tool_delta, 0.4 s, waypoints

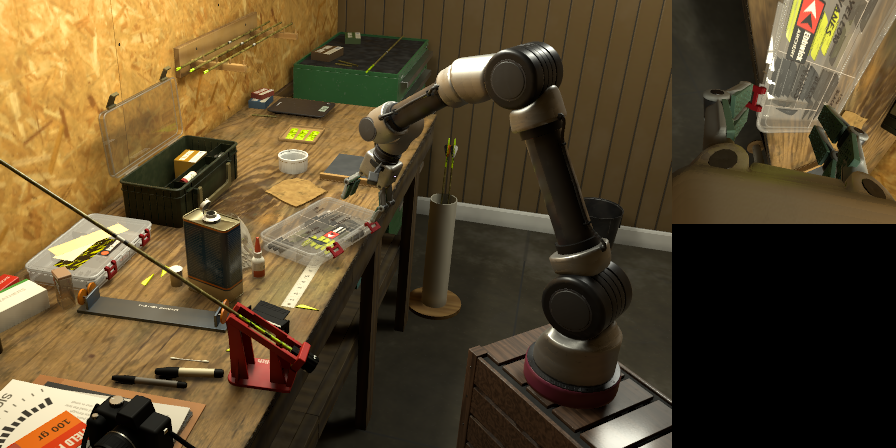R 85 763 1598, -30 93 22, -75 -37 55, 84. Camera 852, 1 46 89, 100 -2 0

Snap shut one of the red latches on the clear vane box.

R499493521499500500500
